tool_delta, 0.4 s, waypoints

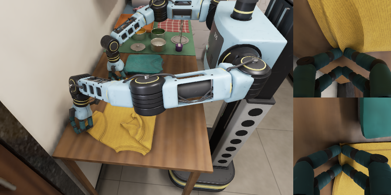R -163 645 752, 7 100 -1, 99 -7 -10, 0, tips 19 -9 128, 19 6 127, -19 7 128, -19 -8 127. L -292 638 427, -21 94 -27, 79 0 -62, 0, tips 19 8 128, 19 -7 128, -19 -5 127, -19 5 127. Base. Camera 658, -1 72 69, 100 2 0

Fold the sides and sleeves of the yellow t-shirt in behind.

R500504491501500501500t500521488i500472480m500471480r500529480 L498508480500501492500t500489495i500517492m500515491r500485492 B500500500
